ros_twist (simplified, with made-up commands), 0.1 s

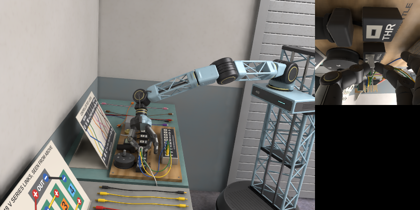R 1008 85 898, 21 61 -76, -92 39 5, 5, tips 0 -6 169, 30 81 178, 0 23 178, -30 80 178. Base. Camera 1529 1371 1612, -40 -86 -32, -92 39 8

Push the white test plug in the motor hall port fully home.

twist: {linear: {x: -0.001, y: 0.003, z: 0.036}, angular: {x: 0.00, y: 0.00, z: 0.00}}
gripper: {position: 0.000}
thumb: {thumb_x: 0.000, thumb_y: 0.000, thumb_z: 0.000}
index: {index_x: 0.000, index_y: 0.000, index_z: 0.000}
middle: {middle_x: 0.000, middle_y: 0.000, middle_z: 0.000}
ring: {ring_x: 0.000, ring_y: 0.000, ring_z: 0.000}
cmd_vel: {linear: {x: 0.000, y: 0.000}, angular: {z: 0.00}}
